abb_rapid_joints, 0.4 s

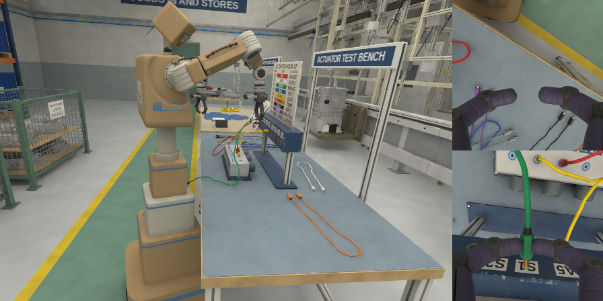R joints 120 9 -120 82 -69 28 84, 458 -156 299, 8 -2 -100, 21 98 0, 7, tips 0 -13 130, 0 11 131. L joints 113 61 -110 127 -84 9 82, 303 362 239, 0 -1 -100, -29 96 -1, 22, tips 0 19 130, 0 -19 131. Torso joints 594. Base. Camera -215 -1274 550, 38 87 -32, 92 -39 5
T_ROB_R: MoveAbsJ [119.8,8.6,-119.8,81.9,-68.7,27.6,83.8], vmax, fine, tool0;
T_ROB_R: g_MoveTo 7.0;
T_ROB_R: Set_thumb [0.0,-12.7,129.5];
T_ROB_R: Set_index [0.0,10.9,131.3];
T_ROB_L: MoveAbsJ [113.1,61.1,-109.6,127.3,-83.6,8.9,82.0], vmax, fine, tool0;
T_ROB_L: g_MoveTo 21.8;
T_ROB_L: Set_thumb [0.0,19.4,130.2];
T_ROB_L: Set_index [0.0,-18.9,130.5];
Set_torso [593.7];
Set_base [0.0,0.0,0.0];

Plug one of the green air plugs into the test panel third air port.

T_ROB_R: g_MoveTo 0.0;
T_ROB_R: Set_thumb [0.0,-6.5,125.5];
T_ROB_R: Set_index [0.0,1.9,126.2];
T_ROB_L: Set_thumb [0.0,19.8,130.3];
T_ROB_L: Set_index [0.0,-19.5,130.8];
Set_base [5.3,14.8,-0.4];
